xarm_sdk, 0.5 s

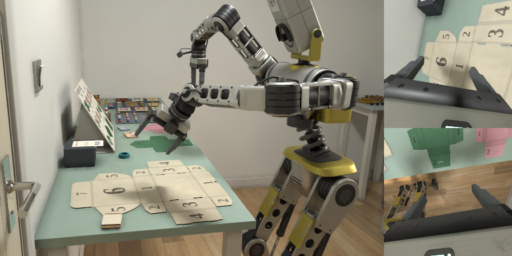R 271 -493 272, 0 0 -100, 0 -100 0, 110. L 576 17 160, 50 -39 -77, -83 3 -55, 110. Base. Camera 799 1144 497, -29 -93 -25, -96 29 3
right.set_servo_cartesian([271.2, -492.8, 272.3, 180.0, 0.0, 0.0])
right.set_gripper_position(850)
left.set_servo_cartesian([576.0, 17.0, 159.5, -144.3, -18.2, -104.6])
left.set_gripper_position(850)
base.move(0.0, 0.0, 0.0)

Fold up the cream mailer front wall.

right.set_servo_cartesian([271.1, -492.6, 272.1, 180.0, 0.0, 0.0])
left.set_servo_cartesian([560.3, 32.9, 147.4, -171.2, -21.4, -56.3])
base.move(0.0, 0.1, 0.0)
